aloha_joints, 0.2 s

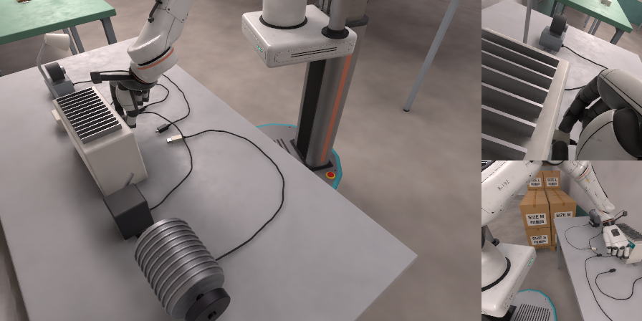R joints -41 49 82 -67 77 125, 652 296 900, 24 4 -97, 25 -97 3, 2, tips 25 50 154, 26 83 156, 9 64 89, -15 61 79, -31 60 72. Torso joints 591. Base. Camera 542 1060 1457, -20 -67 -71, -96 29 0
[-0.710, 0.849, 1.438, -1.165, 1.338, 2.183, 0.02, 0.025, 0.050, 0.154, 0.026, 0.083, 0.156, 0.009, 0.064, 0.089, -0.015, 0.061, 0.079, -0.031, 0.060, 0.072, 0.591, 0.000, 0.000, 0.000]

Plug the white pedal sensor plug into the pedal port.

[-0.709, 0.855, 1.428, -1.167, 1.336, 2.183, 0.00, 0.026, 0.058, 0.150, 0.027, 0.074, 0.152, 0.009, 0.064, 0.089, -0.015, 0.062, 0.079, -0.031, 0.059, 0.073, 0.591, 0.000, 0.000, 0.000]
